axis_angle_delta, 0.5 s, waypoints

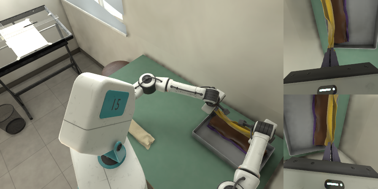R 760 -154 148, 52 7 -85, 83 23 52, 3. L 691 97 148, 48 15 -86, -83 -22 -51, 3. Base. Camera 94 -299 1025, 23 61 -76, 90 -44 -7

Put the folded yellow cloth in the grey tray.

right position: 2.9 -2.2 -2.6; rotation: 0.00 -1.00 0.10 4.1; gripper: 0.4
left position: 2.3 -2.3 -2.7; rotation: 0.17 -0.96 0.21 4.4; gripper: 0.3
base: 0.0 0.0 0.0
